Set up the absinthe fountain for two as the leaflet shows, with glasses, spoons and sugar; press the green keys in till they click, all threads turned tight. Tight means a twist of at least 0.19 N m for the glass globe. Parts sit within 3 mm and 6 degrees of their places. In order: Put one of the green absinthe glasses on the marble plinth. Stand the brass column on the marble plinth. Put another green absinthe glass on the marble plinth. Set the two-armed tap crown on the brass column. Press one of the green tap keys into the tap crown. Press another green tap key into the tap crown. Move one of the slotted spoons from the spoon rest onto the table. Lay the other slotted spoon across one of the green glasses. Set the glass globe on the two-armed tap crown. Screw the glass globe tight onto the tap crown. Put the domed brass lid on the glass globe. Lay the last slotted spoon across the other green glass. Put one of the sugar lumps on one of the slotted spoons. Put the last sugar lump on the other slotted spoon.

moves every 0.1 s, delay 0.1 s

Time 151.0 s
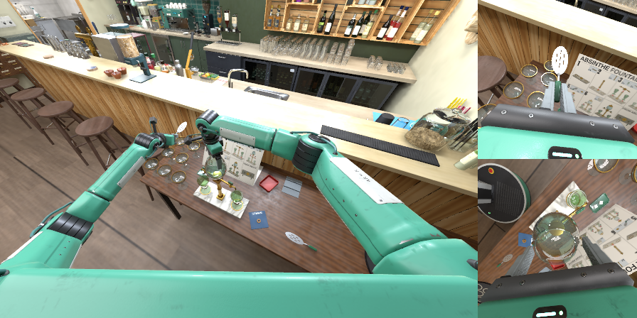C549 R475643372500600501449499586093e556585326 L416642418517551584598500480012e379621282

hold
R502499499500500500460
R502499499500500500460
R501499498500500501460
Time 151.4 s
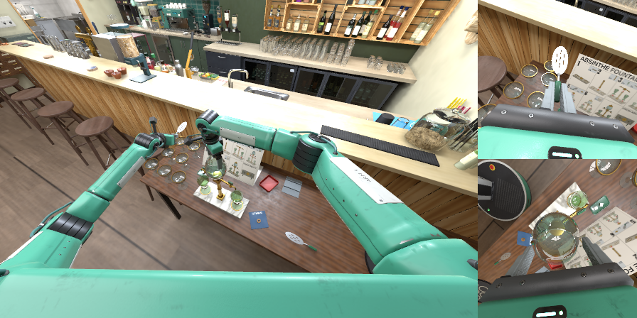C549 R475643372500600500447500585086e556585326 L416642418517551584598500480012e379621283

R501499498501500501490
R501499499501500500490
R501499499500500500490
R501499499
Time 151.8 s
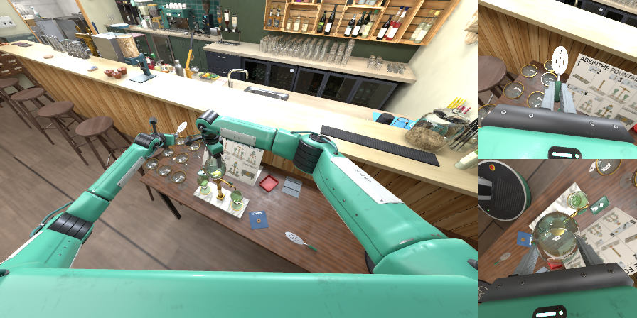C549 R475643372500600500447500585075e556585326 L416642418517551584598500480012e379621283

hold
hold
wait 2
R501499499501522500500
R501499499501544500500
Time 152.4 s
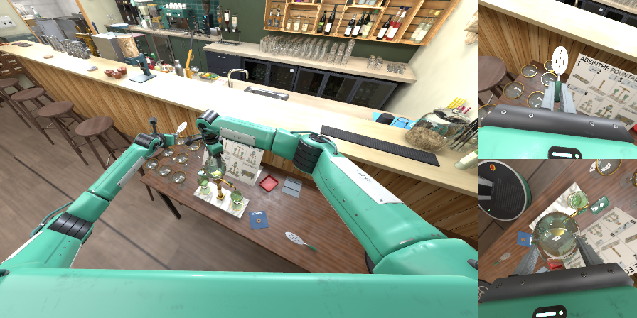C549 R475643372500600500447500585075e556585326 L416642418517551584598500480012e379621283

R501500499501552500500
R501500499501552500500e496510496
R501499499501552500500
R501499499501552501500
